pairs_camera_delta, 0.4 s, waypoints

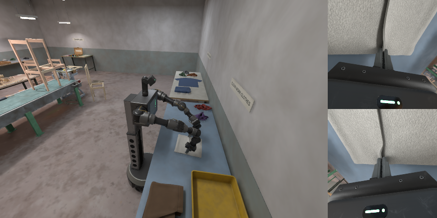R 248 472 1493, -37 75 54, 89 45 -1, 3. L 316 344 1716, -36 75 55, -90 -44 1, 3. Base. Camera 1180, 2 -86 -50

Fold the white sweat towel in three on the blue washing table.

R: position x=+10 y=-2 z=-4 rotation rx=-0.1 ry=+0.2 rz=-0.4 grip=+30 | L: position x=+9 y=-2 z=-4 rotation rx=-0.3 ry=+0.2 rz=-0.4 grip=+29 | base forward=+0 left=+0 turn_left=+0.0
